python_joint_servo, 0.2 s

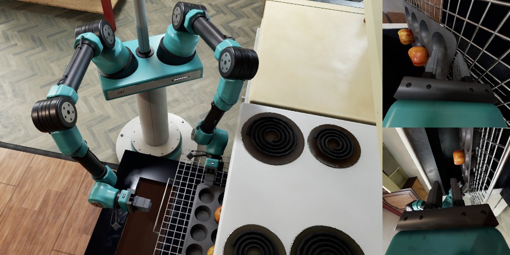R joints 21 69 102 -81 -71 90, 694 -188 725, 52 86 0, -1 0 -100, 21. L joints -3 69 113 -12 -47 65, 643 90 654, 68 -42 -60, -52 31 -80, 34. Camera 1237 -217 1987, -54 20 -82, 32 95 2
right.servo_j([0.358, 1.205, 1.774, -1.411, -1.240, 1.564])
right.gripper.move(0.021)
left.servo_j([-0.051, 1.199, 1.979, -0.204, -0.818, 1.133])
left.gripper.move(0.034)

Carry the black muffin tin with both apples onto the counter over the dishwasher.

left.servo_j([-0.052, 1.230, 1.932, -0.205, -0.802, 1.137])
